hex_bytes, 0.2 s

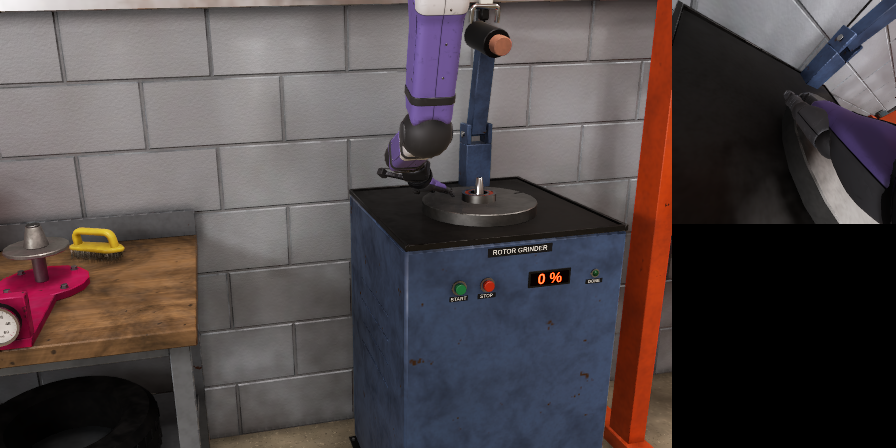R 225 479 1640, 6 99 13, 48 -14 86, 32, tips 55 104 74, 27 145 85, 4 157 86, -18 147 84, -40 121 80. Base. Camera 1338, -1 29 96, 100 3 0

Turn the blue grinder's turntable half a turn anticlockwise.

7BE7637FB806811741D248008008007FE7ED8108057D98207FF7E281A8007F380C800800800
